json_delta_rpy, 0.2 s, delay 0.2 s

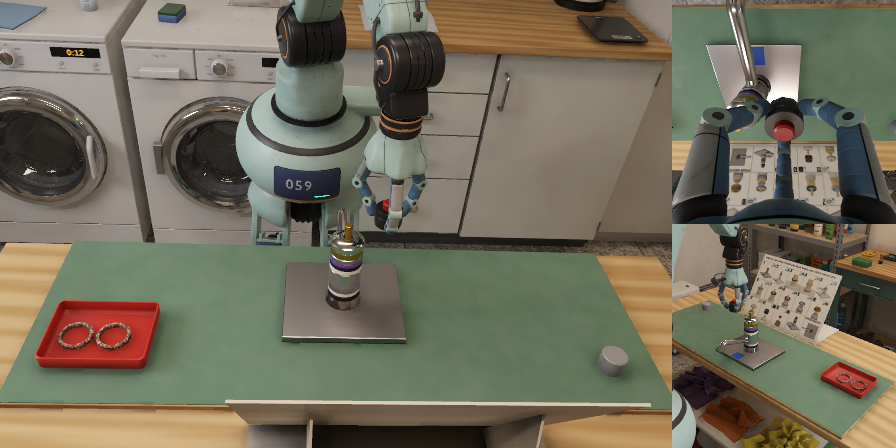R 413 127 190, 0 0 -100, 50 86 0, 38, tips 0 -26 146, 23 13 146, -24 14 146. Base. Camera 1175 -7 764, -79 5 -62, 3 100 5

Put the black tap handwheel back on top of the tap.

{"arm": {"position": {"x": 6.2, "y": -19.5, "z": 6.2}, "grip": 0.16, "thumb": {"thumb_x": 0.0, "thumb_y": -1.3, "thumb_z": 0.5}, "index": {"index_x": 1.3, "index_y": 0.6, "index_z": 0.5}, "middle": {"middle_x": -1.0, "middle_y": 0.4, "middle_z": 0.5}}}
